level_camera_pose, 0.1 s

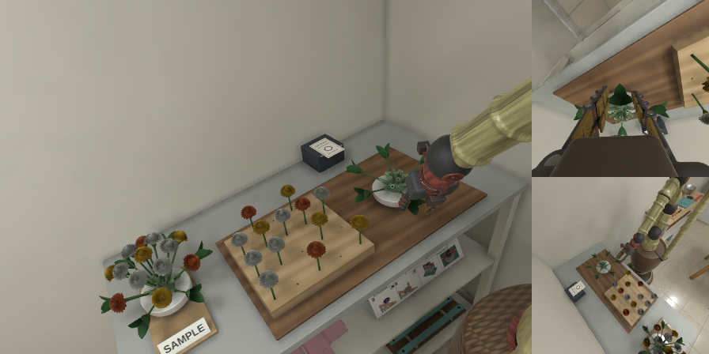R 261 643 654, 0 86 50, -100 0 0, 45. Base. Camera 761, -12 59 80, 98 20 0
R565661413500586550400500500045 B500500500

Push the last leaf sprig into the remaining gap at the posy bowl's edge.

R565662416500586550400500500030
